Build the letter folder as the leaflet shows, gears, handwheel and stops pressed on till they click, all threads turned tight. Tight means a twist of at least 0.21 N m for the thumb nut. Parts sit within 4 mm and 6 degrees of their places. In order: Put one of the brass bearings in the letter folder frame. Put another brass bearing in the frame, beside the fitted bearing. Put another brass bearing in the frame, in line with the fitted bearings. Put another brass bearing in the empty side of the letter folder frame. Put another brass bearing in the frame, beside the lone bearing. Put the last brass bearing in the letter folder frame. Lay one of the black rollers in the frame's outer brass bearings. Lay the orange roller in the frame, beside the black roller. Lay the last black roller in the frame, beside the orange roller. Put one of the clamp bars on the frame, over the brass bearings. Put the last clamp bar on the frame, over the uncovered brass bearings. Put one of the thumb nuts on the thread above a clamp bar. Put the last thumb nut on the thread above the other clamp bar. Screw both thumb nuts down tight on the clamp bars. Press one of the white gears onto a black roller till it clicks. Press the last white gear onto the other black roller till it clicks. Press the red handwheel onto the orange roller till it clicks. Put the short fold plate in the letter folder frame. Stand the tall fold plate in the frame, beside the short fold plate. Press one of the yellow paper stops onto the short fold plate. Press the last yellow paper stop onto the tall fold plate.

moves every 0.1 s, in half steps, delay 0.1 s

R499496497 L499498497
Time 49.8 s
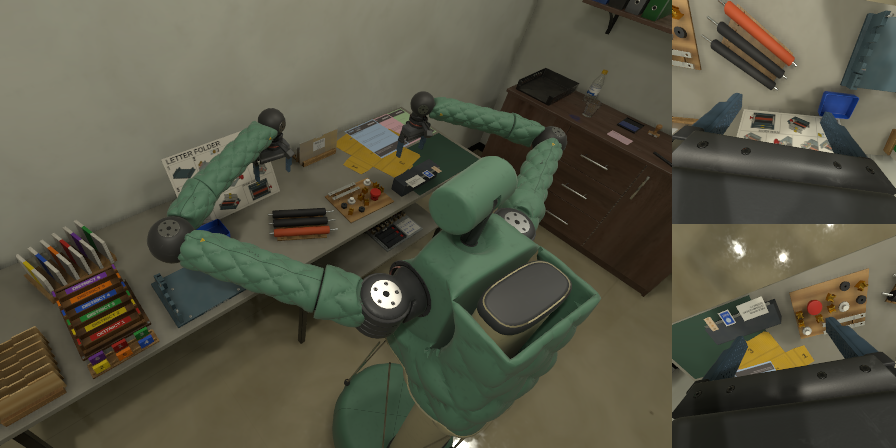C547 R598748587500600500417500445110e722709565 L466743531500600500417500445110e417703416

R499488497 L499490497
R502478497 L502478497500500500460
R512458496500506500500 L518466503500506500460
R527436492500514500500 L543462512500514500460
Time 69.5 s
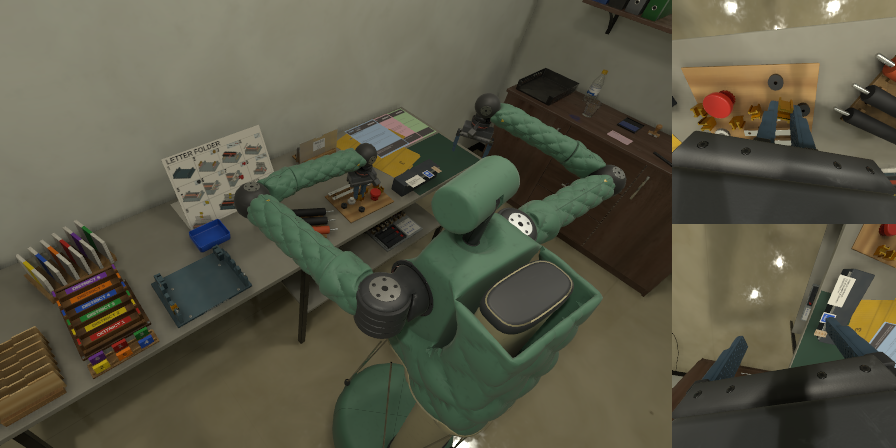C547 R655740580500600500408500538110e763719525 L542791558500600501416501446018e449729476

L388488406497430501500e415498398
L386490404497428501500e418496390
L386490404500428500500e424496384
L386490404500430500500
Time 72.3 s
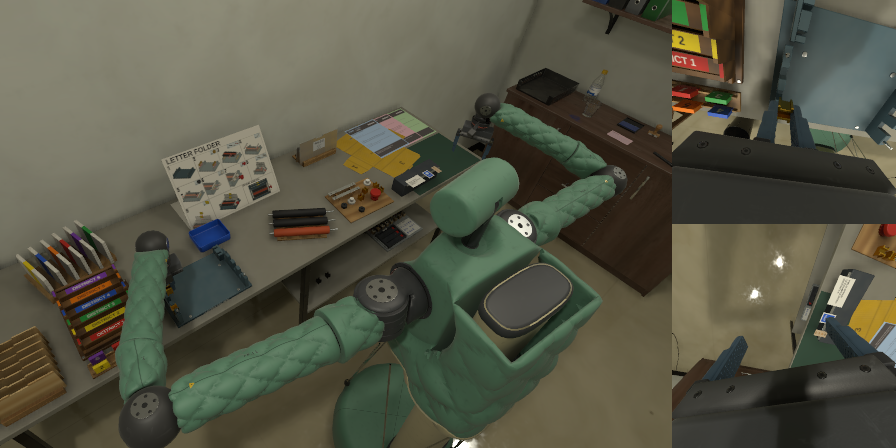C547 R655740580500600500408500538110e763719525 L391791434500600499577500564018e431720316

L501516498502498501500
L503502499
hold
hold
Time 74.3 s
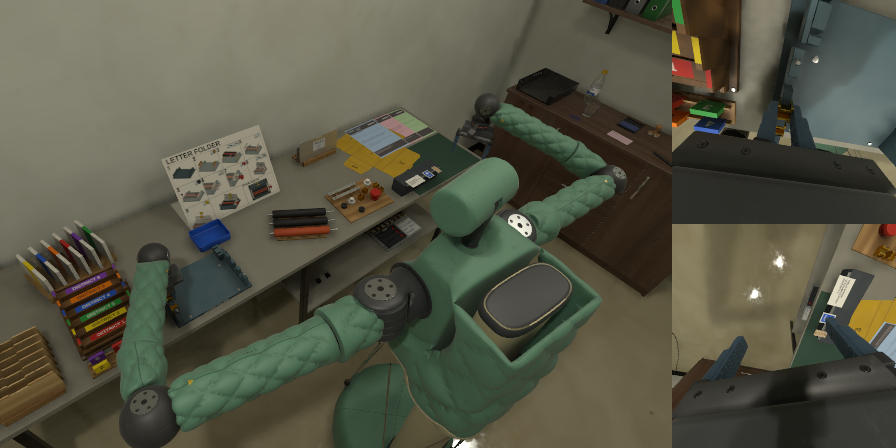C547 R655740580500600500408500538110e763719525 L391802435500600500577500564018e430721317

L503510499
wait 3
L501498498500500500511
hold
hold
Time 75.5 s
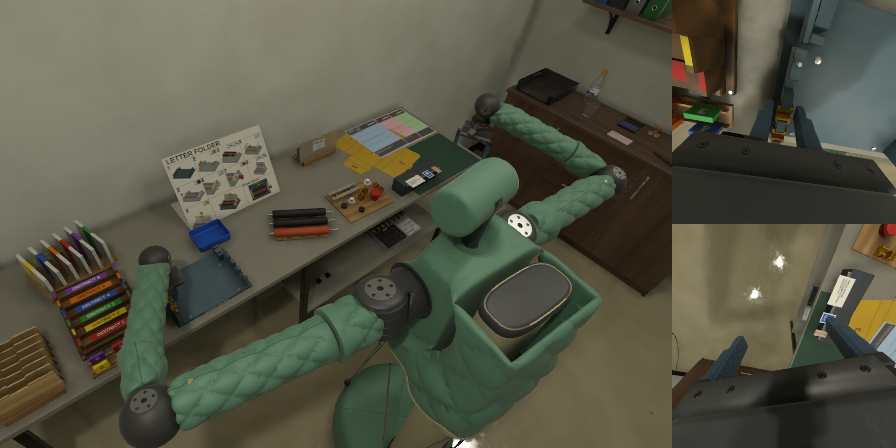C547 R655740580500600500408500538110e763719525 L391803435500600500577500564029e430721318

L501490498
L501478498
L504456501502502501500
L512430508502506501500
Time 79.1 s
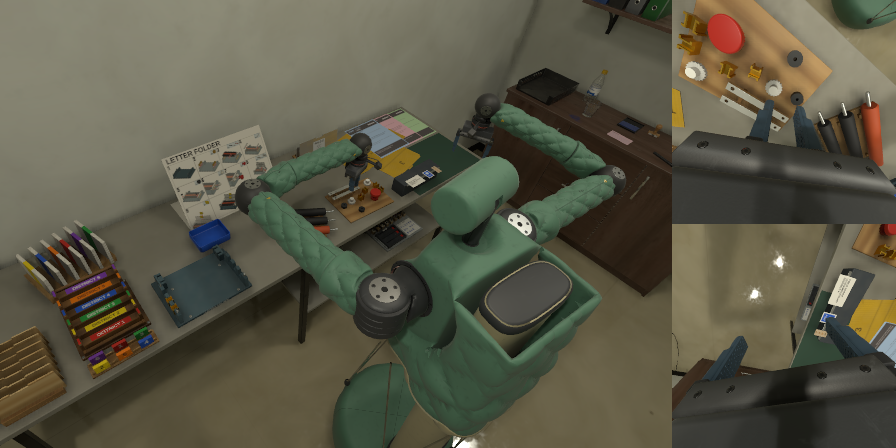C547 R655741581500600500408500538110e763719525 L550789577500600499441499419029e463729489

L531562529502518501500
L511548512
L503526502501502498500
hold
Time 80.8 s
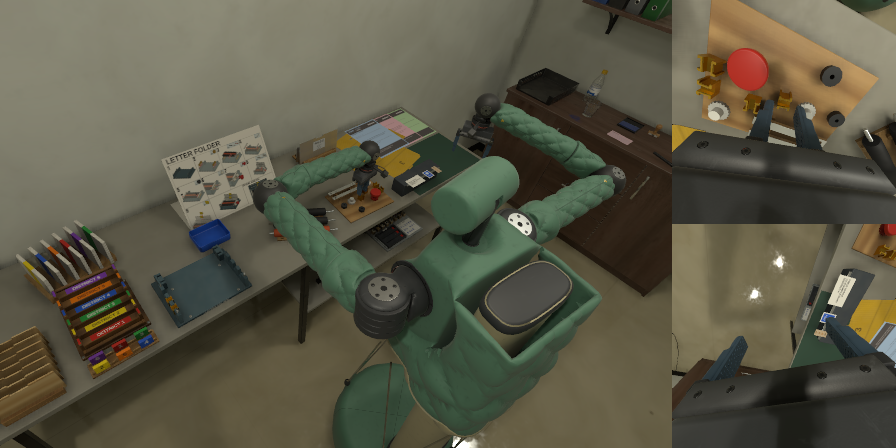C547 R655740581500600500408500538110e763719525 L557803583500600500432500427029e468735492

L499532497
L499528497
L499518497
L499508497
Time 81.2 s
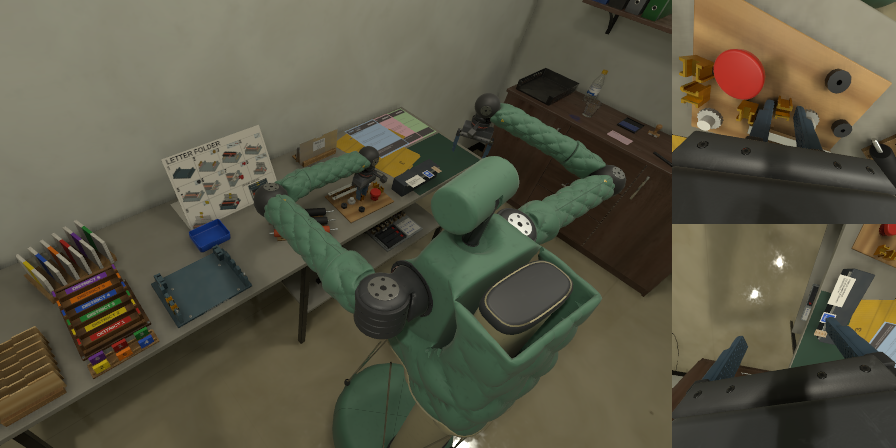C547 R655741581500600500408500538110e763719525 L556809583500600500432500426029e469738492

hold
hold
L499496497500500500471
hold
hold
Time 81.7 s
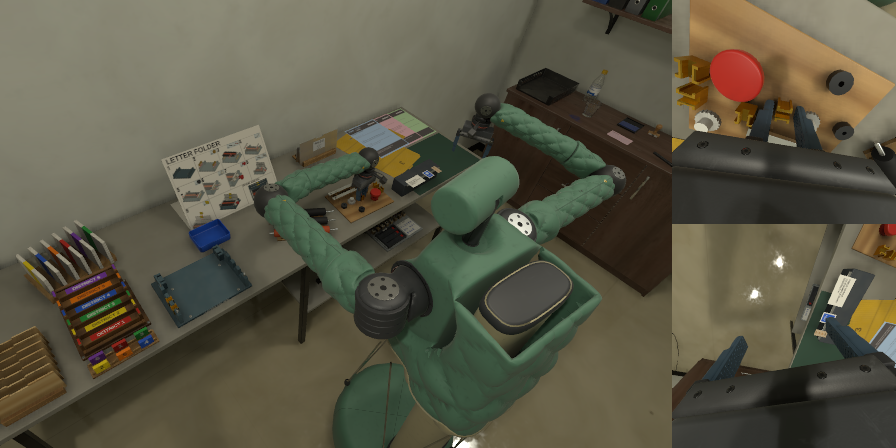C547 R655740581500600500408500538110e763719525 L557810583500600500432500426018e469738492

hold
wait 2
L499484497
L498468496500498500500
L488442489500494500500
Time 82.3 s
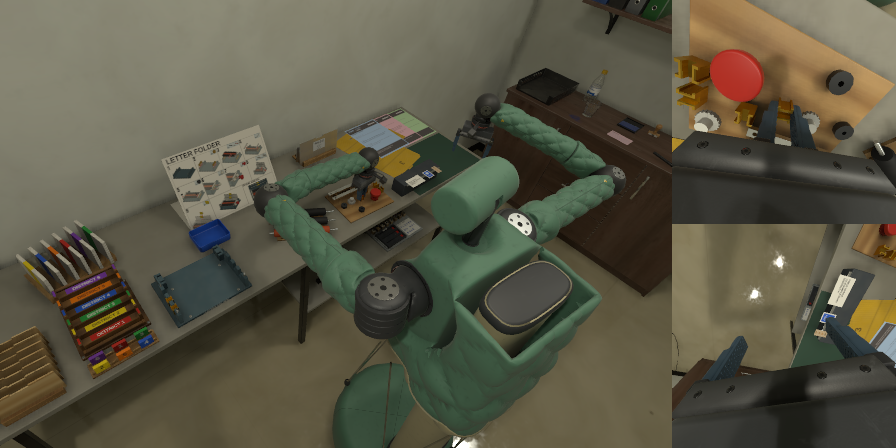C547 R655741581500600500408500538110e763719525 L556808583500600500432500426018e469737492

L474424477500486500500
L445424453500472500500
L420438430500460500500
L398458415500452500500
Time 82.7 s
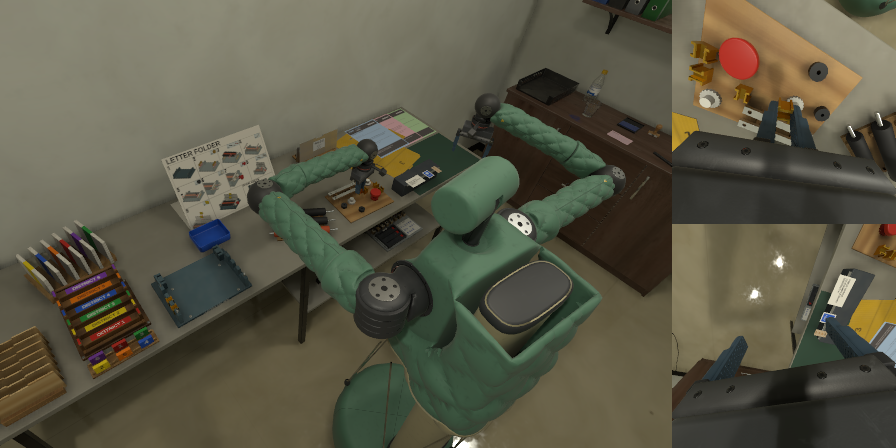C547 R655741581500600500408500538110e763719525 L549795576499600500444500417018e457730484

L394478410498448499500e415488415
L391488408498446499500e417494406
L391488408500444500500
L393490409500446500500
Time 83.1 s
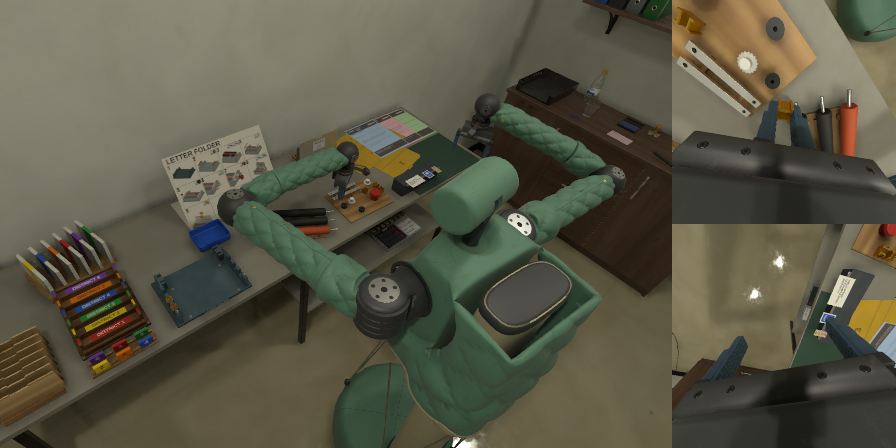C547 R655740581500600500408500539110e763719524 L524790556500600501482501402018e438728463

L394490410498446499500
L391490408498444499500
L391490408500446500500
L394490410499448502500
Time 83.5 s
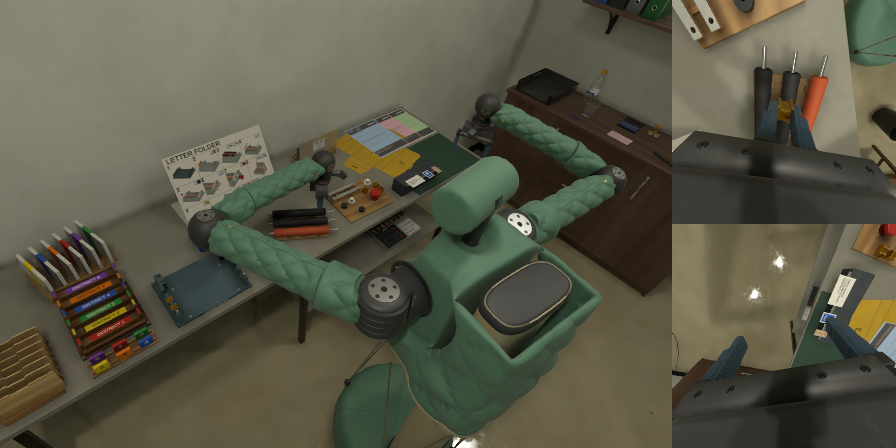C547 R655740581500600500408500538110e763719524 L502788538500600501521501402018e424728438

L393490409499446502500e457494383
L394490410498446499500e464488383
L394490410500446500500
L392488411500446500500
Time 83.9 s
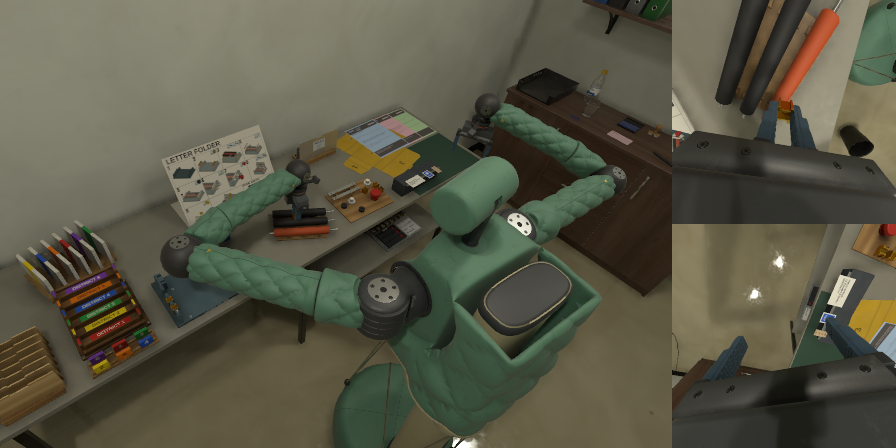C547 R655741581500600500408500538110e763719524 L483787522500600500553500415018e415726411

L393488412500448500500
L391490408500446500500
L393490409499446502500e496490383
L394490410499448502500e501484386
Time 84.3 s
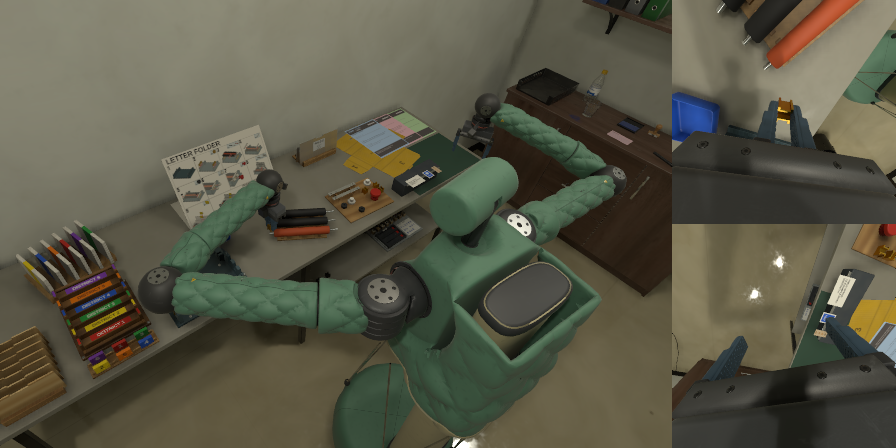C547 R655740581500600500408500538110e763719524 L460785503500600501581500441018e413725383

L393490412500448500500
L394492410500446500500
L393486412500446500500
L393490409500446500500
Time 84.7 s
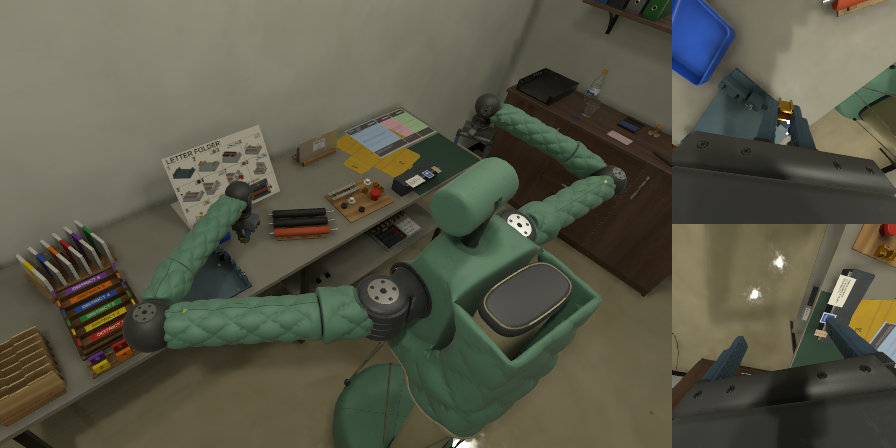C547 R655740581500600500408500538110e763719524 L438783486500600500597500476018e415723358

L393490409500446500500
L393490409500446500500e522486418
L394490410499446502500
L394490410499446502500
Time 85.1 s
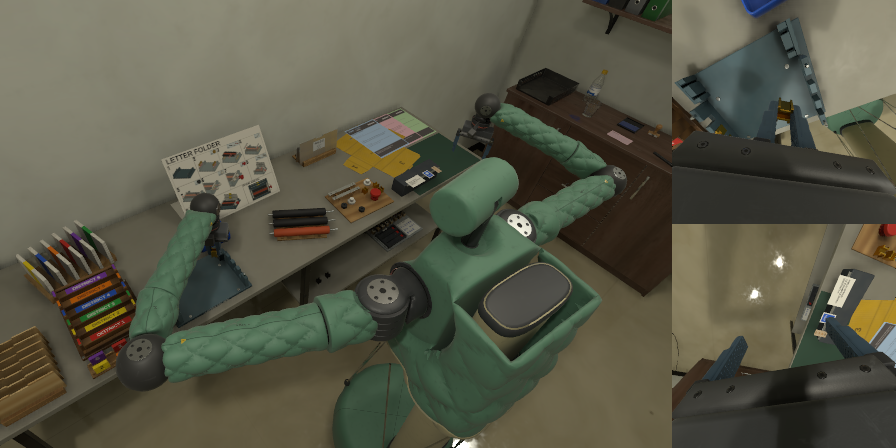C547 R655740580500600500408500538110e763719524 L416782467500600500599500515018e420720338

L396494411500448500500
L397502414500448500500
L400518416500450500500
L423544435499462502500
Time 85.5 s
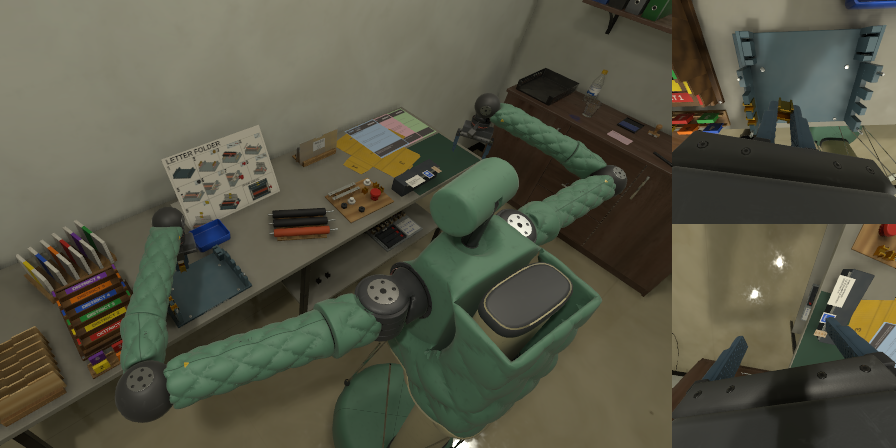C547 R655740580500600500408500538110e763719524 L392783447501600500584499554018e426720325

L452558457499476502500
L476554479499486502500
L491536492
L501516498
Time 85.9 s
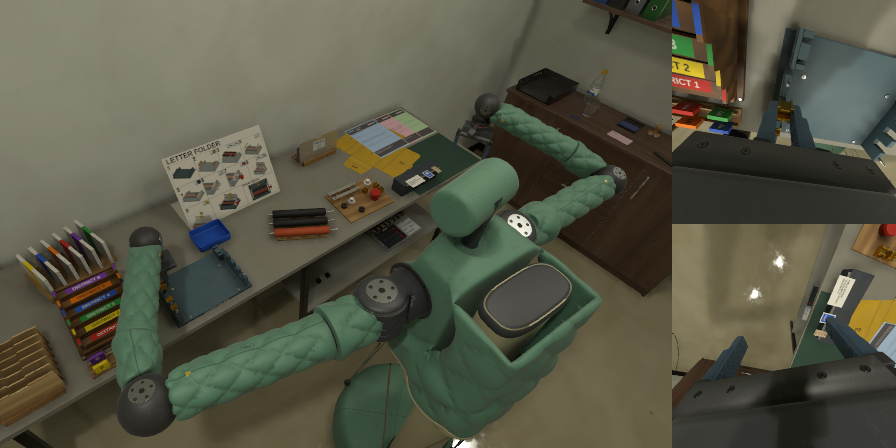C547 R655740580500600500408500538110e763719525 L384793441500600500577500564018e427721323

L503502499
hold
L503496499
hold
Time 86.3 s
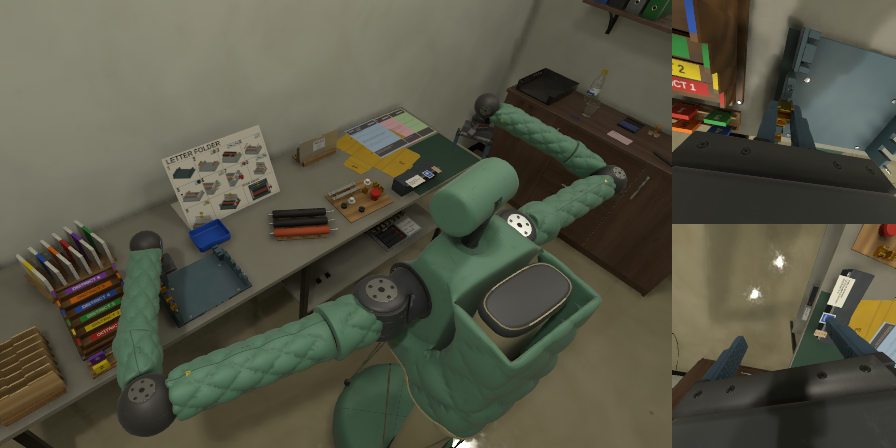C547 R655740580500600500408500538110e763719524 L385795441500600500577500564018e427721323

hold
L502496501
L506496502
hold
hold
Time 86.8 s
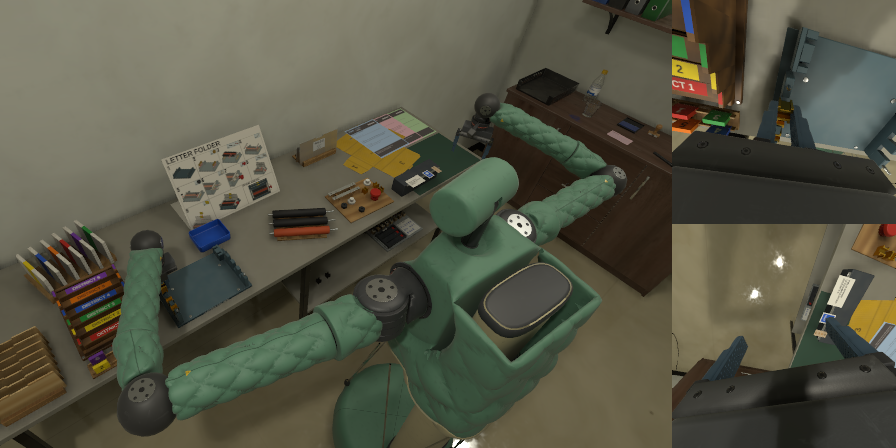C547 R655740580500600500408500538110e763719524 L385795441500600500577500564018e427721323

hold
L498502499
L497508501
L499516502
L500522500
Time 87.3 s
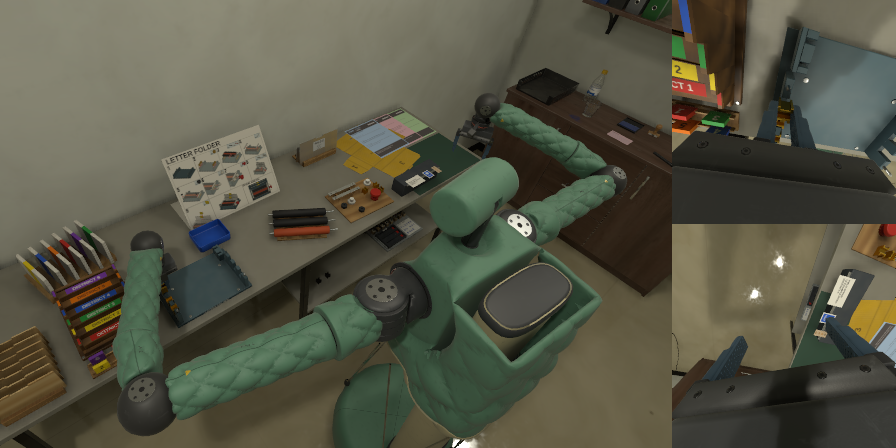C547 R655740580500600500408500538110e763719524 L385797442500600500577500564018e426722324

L501524498
L501526498
L501520498
L501514498
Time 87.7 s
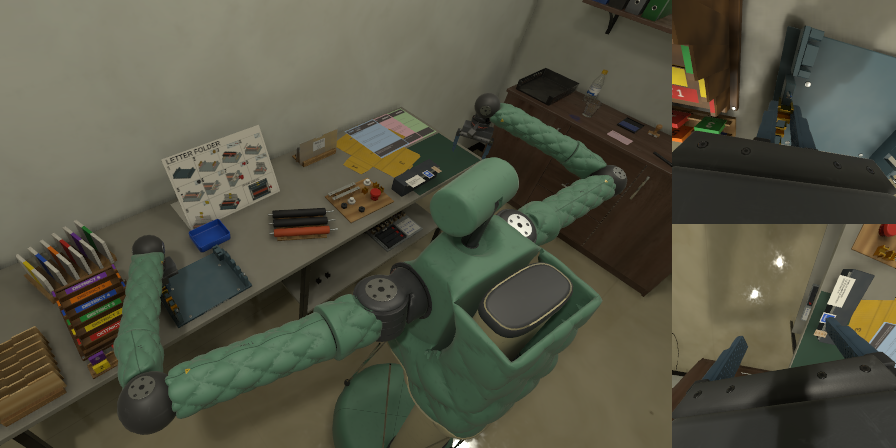C547 R655740580500600500408500538110e763719524 L385802442500600500577500564018e426722325

L501506498
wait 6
L499498497
hold
hold
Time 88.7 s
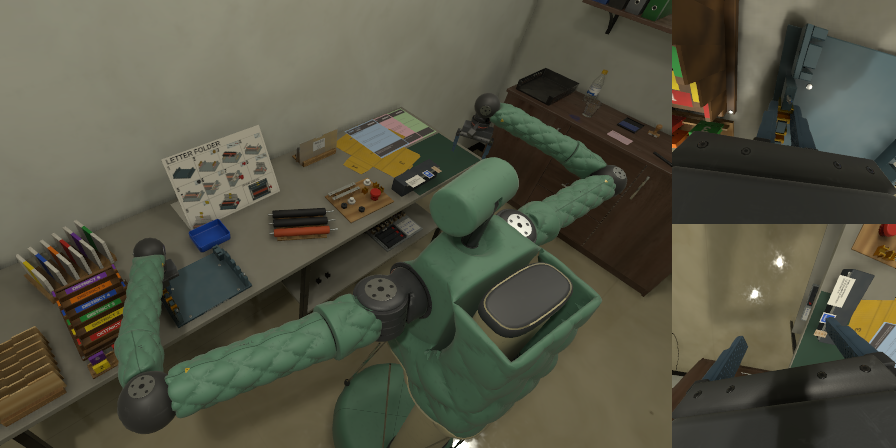C547 R655740580500600500408500538110e763719524 L385803442500600500577500564018e426723325

L499496497500500500511
hold
hold
hold
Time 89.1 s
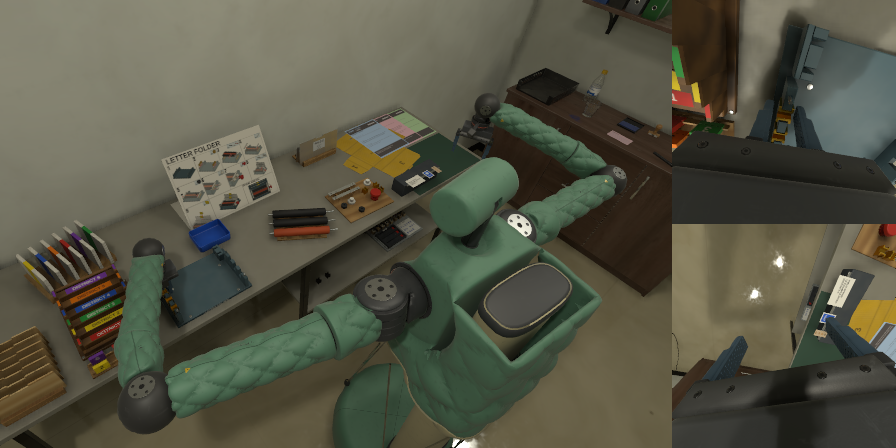C547 R655740580500600500408500538110e763719524 L384803441500600500577500564029e426722325

L503490499
L503478499
L508452503
L515424510
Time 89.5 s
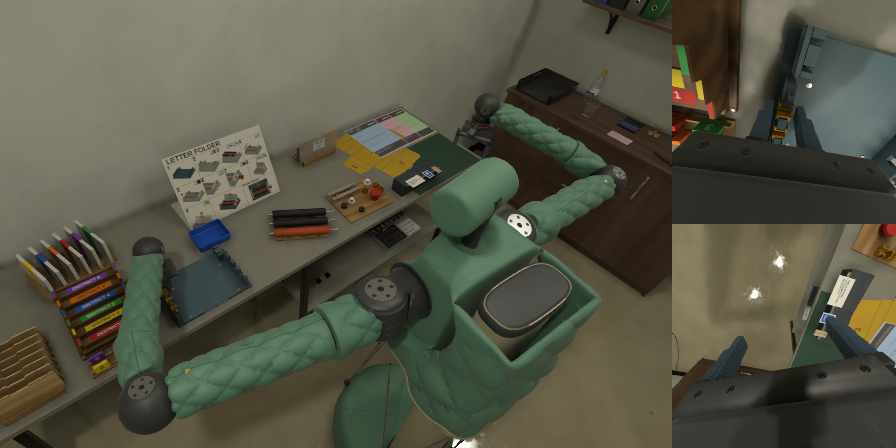C547 R655740580500600500408500538110e763719524 L385797442500600500577500564029e426722324

L539412532
L571426559e481494535
L595452580e472496558
L608474594e469500573
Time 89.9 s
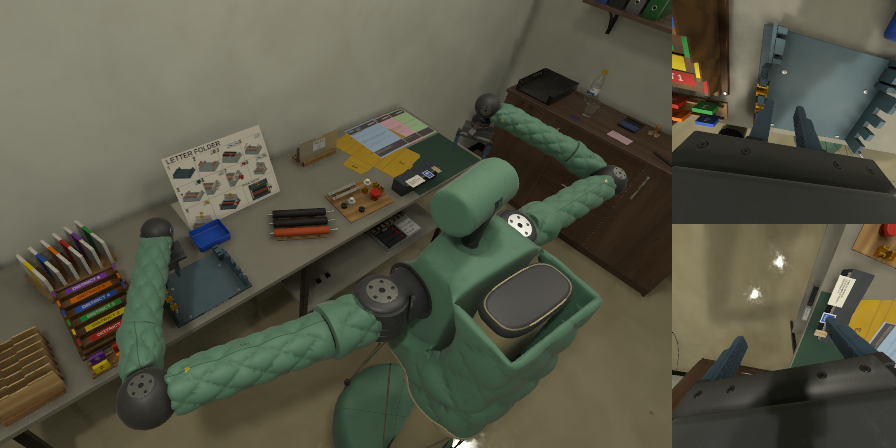C547 R655740580500600500408500539110e763718524 L397785453500600500577500564029e424720329

L611492593e468506582
L614498596e467508594
L614498596e468508599
L612498592501502498500e472512604
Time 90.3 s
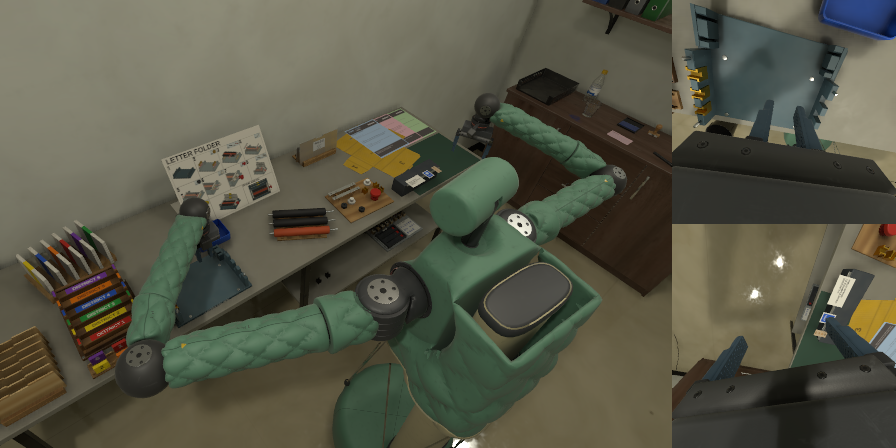C547 R655740581500600500408500538110e763719524 L423784475500600500577500564029e418722346

L613498593e474508616
L612500594
L612500594
L612500594
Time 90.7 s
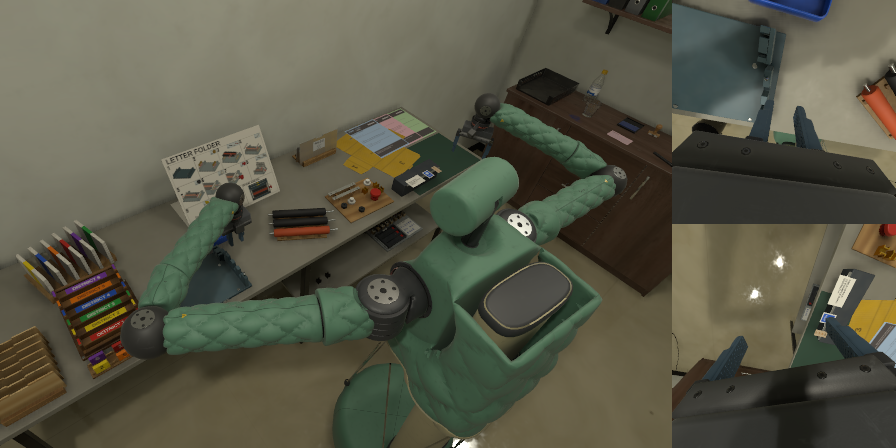C547 R655740581500600500408500538110e763719524 L443784492500600500578500563029e413723369

L612500594500502500500e494508642
L610500591e502508642
L609498592e509508645
L611500593e516514645
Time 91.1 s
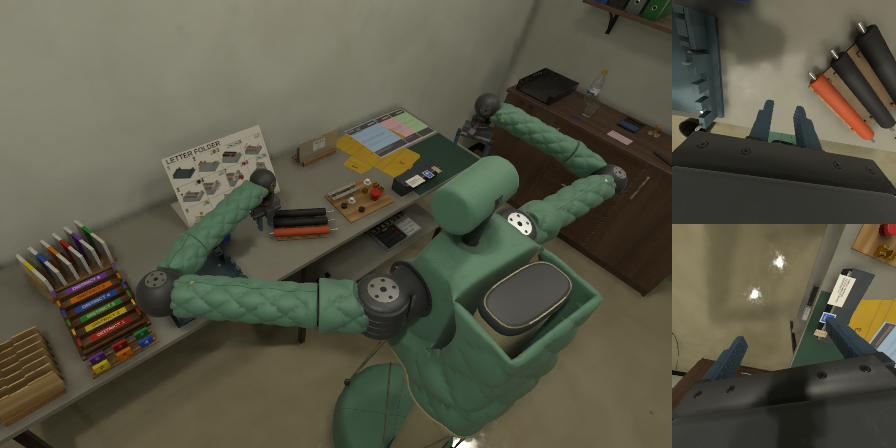C547 R655741581500600499408500538110e763719524 L467785512500600499578500563029e413725398

L611498593e525510646
L610498591e532506641
L611500593
L609498592502502501500
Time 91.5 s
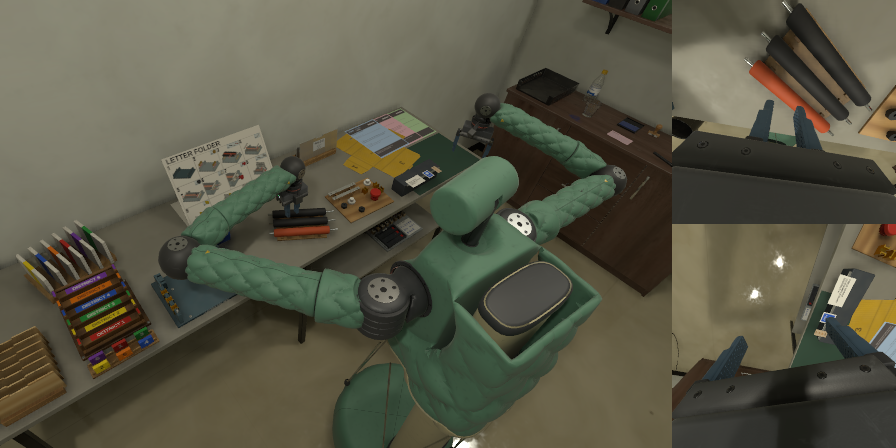C547 R655741581500600500408500538110e763719524 L492785534500600499578500563029e420726426

L611498593
L611500593
L607500591e571504629
L612498592
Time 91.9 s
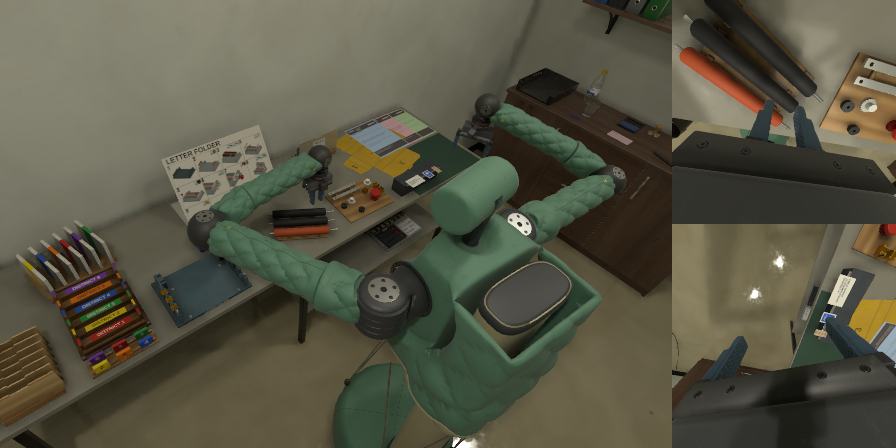C547 R655741581500600500408500538110e763719524 L515786554500600499579501562029e432728454

L611496593
L612498594
L611500593503502499500
L607500591
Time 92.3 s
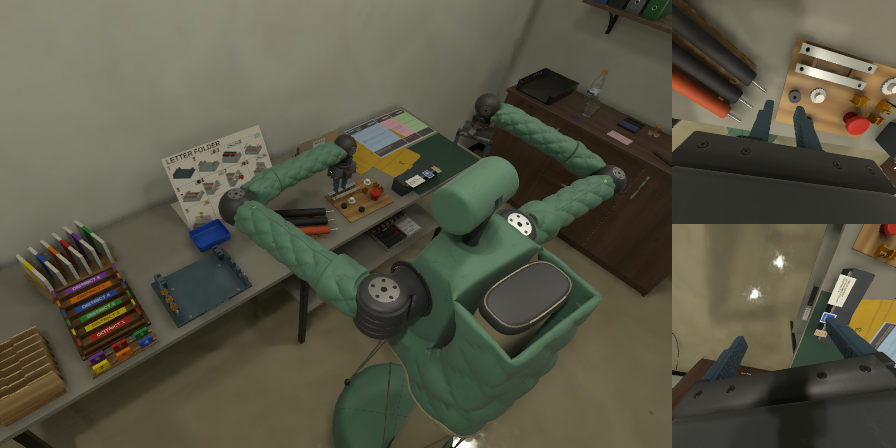C547 R655741581500600499408500538110e763719524 L538786574500600500579500561029e450728477

L611498593
L609498592
L611504593
L607516591
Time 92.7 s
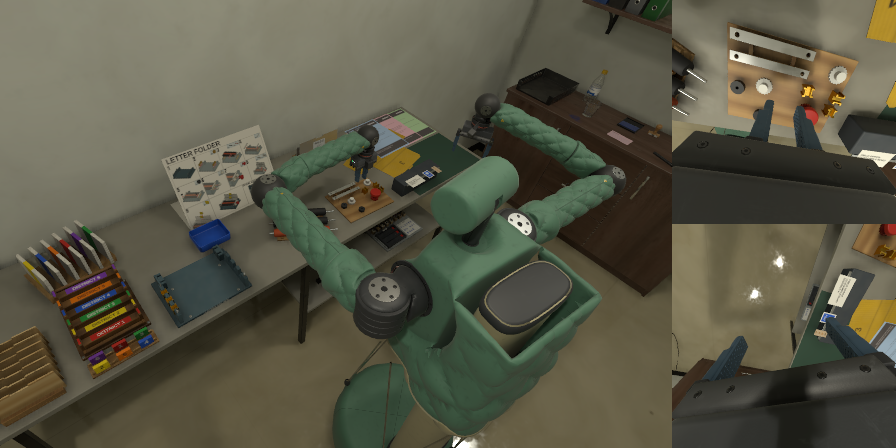C547 R655741581500600500408500538110e763719524 L559787591500600500579500561029e474729497

L592536578
L567558558
L539564534
L514550515
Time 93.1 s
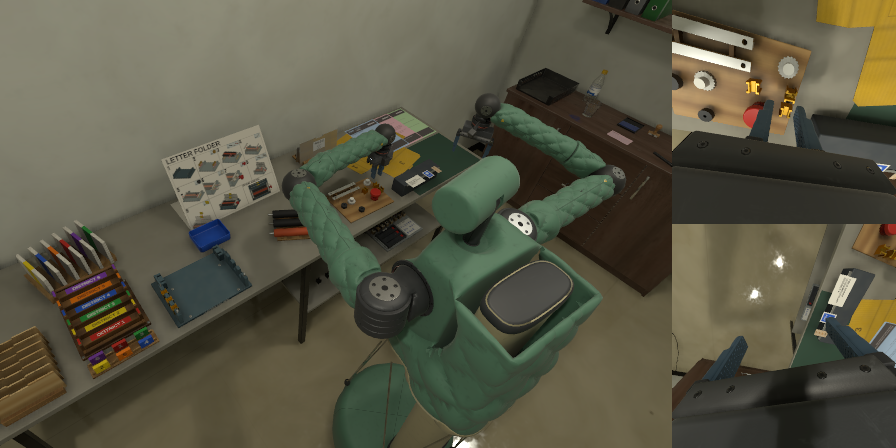C547 R655741581500600500408500538110e763719525 L575799605500600500579501561029e493734507

L501528503
L498512496
L498500496500502500500
hold
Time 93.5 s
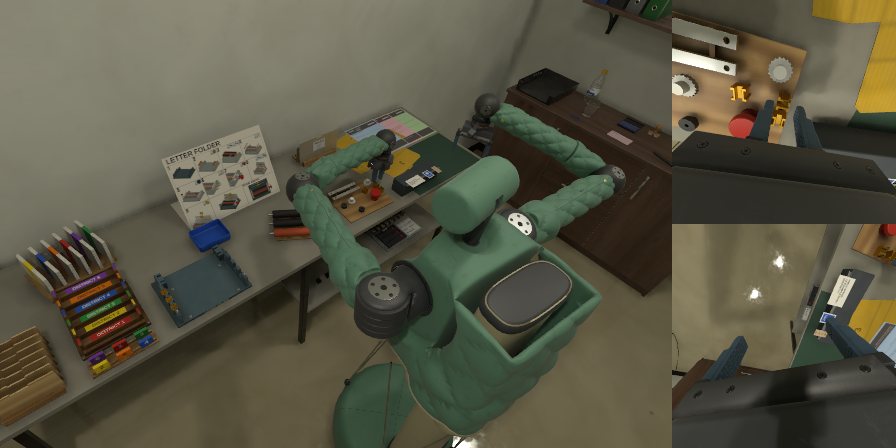C547 R655740581500600500408500538110e763719525 L575801605500600500580500560029e494736507

hold
hold
hold
hold
L496496495
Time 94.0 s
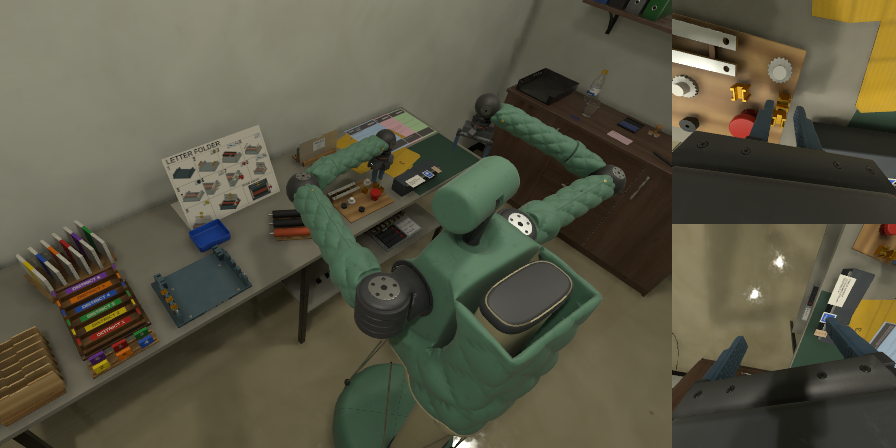C547 R655740581500600500408500538110e763719525 L575801605500600500580500560029e494736507

hold
hold
hold
L502504497
L503512495
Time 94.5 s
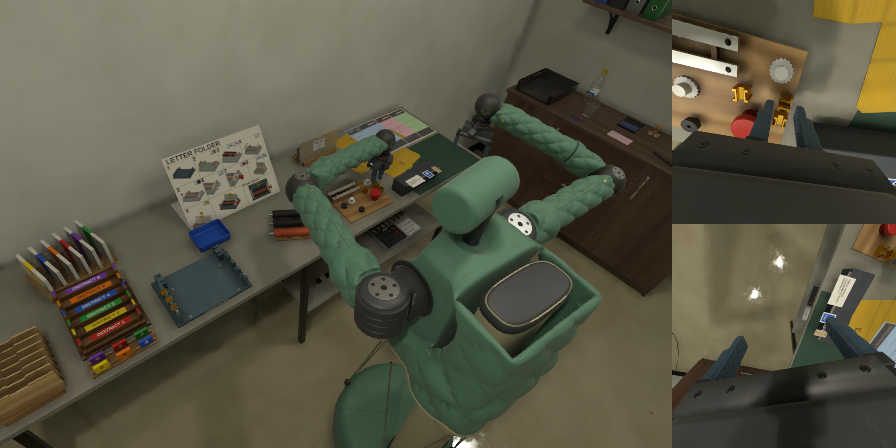C547 R655740581500600500408500538110e763719525 L574802605500600500580500560029e493736507

L503524495
L502532497501498498500
L502530497
L499520497
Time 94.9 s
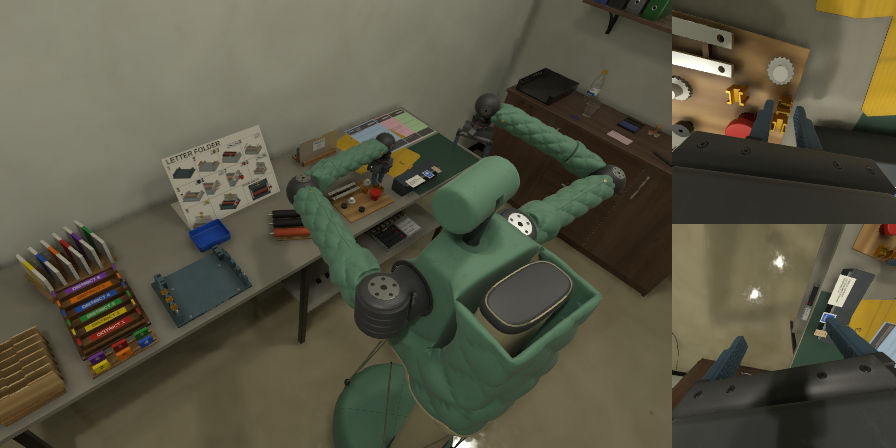C547 R655740581500600500408500538110e763719525 L575808604500600500579500561029e494740506

L499506497
L499500497
L499496497500500500471
hold
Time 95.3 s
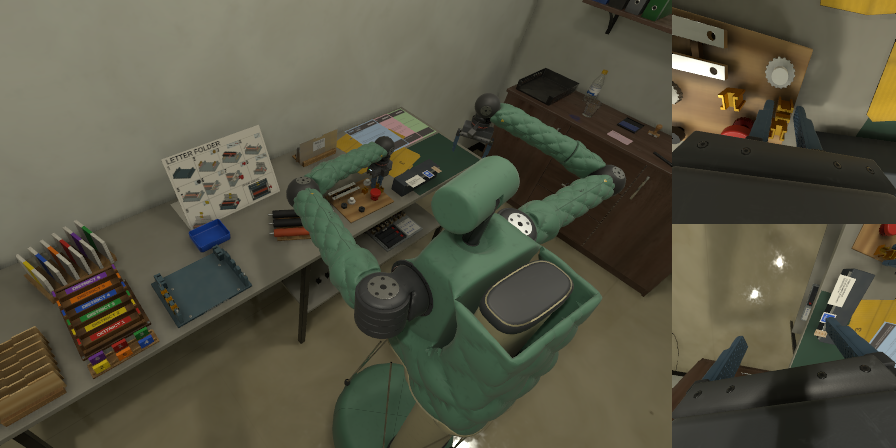C547 R655740581500600500408500538110e763719525 L575810604500600500579500561029e494741506

hold
hold
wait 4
L501496498
hold
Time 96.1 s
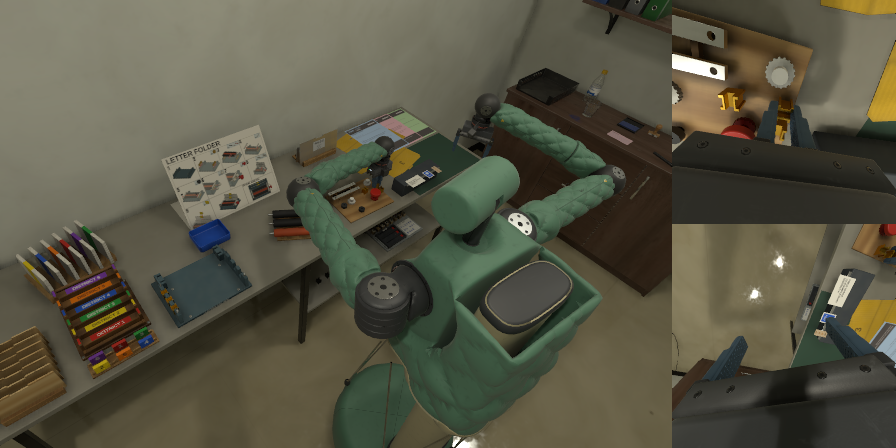C547 R655740581500600500408500538110e763719525 L575810604500600500579500561018e494741506

hold
hold
L501482496
L497464493
L487440484
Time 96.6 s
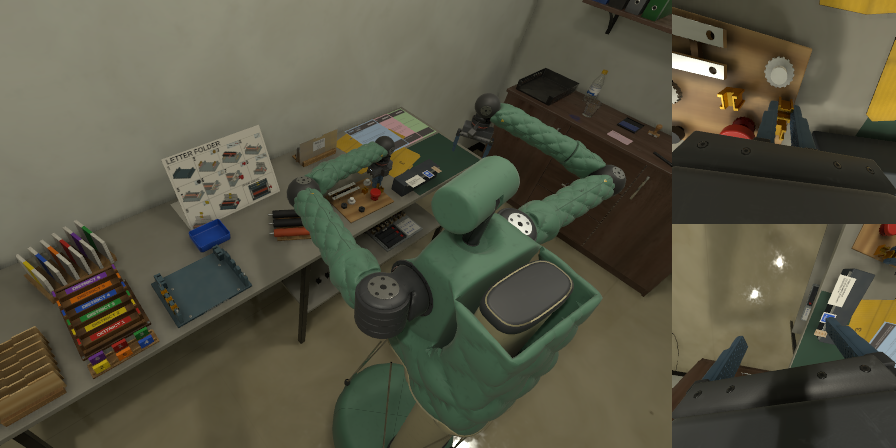C547 R655741581500600500408500538110e763719525 L575808604500600500579500561018e494739506

L474422470
L455426449
L436440431
L422462419
